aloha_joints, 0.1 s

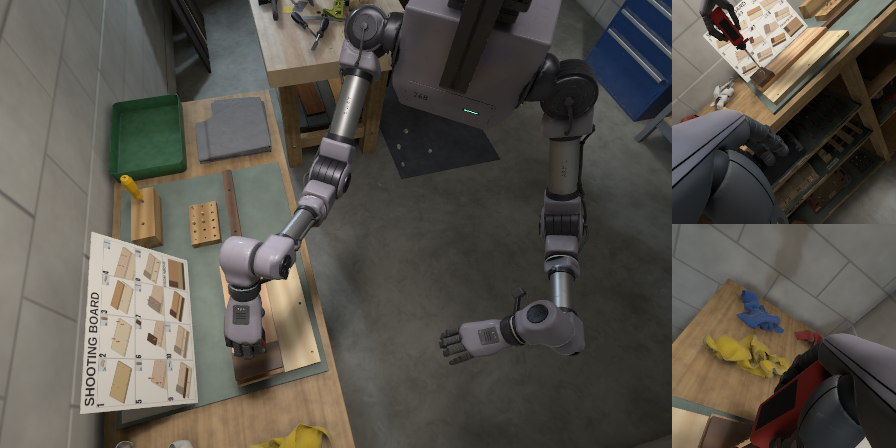R joints 44 -3 69 11 -77 -21, 697 -206 243, 2 0 -100, 92 39 2, 35, tips 8 24 123, 23 72 125, 5 76 126, -13 75 122, -32 68 110. L joints 15 27 85 -121 84 117, 488 250 161, 0 0 -100, -47 88 0, 88, tips 15 5 124, 25 -98 126, 5 -98 125, -15 -99 122, -38 -94 107. Torso joints 779. Base. Camera 817 17 1109, -46 -18 -87, -40 92 2
[0.262, 0.463, 1.485, -2.108, 1.463, 2.043, 0.92, 0.015, 0.005, 0.124, 0.025, -0.098, 0.126, 0.005, -0.098, 0.125, -0.015, -0.099, 0.122, -0.038, -0.094, 0.107, 0.767, -0.051, 1.209, 0.186, -1.348, -0.359, 0.37, 0.008, 0.024, 0.123, 0.023, 0.072, 0.125, 0.005, 0.076, 0.126, -0.013, 0.075, 0.122, -0.032, 0.068, 0.110, 0.779, 0.000, 0.000, 0.000]

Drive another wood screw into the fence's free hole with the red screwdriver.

[0.263, 0.462, 1.484, -2.108, 1.463, 2.042, 0.92, 0.015, 0.004, 0.125, 0.025, -0.098, 0.126, 0.005, -0.098, 0.126, -0.015, -0.099, 0.122, -0.039, -0.096, 0.106, 0.764, -0.051, 1.206, 0.186, -1.342, -0.361, 0.22, 0.014, 0.056, 0.111, 0.021, 0.052, 0.119, 0.005, 0.062, 0.122, -0.013, 0.069, 0.121, -0.032, 0.069, 0.110, 0.780, 0.000, 0.000, 0.000]
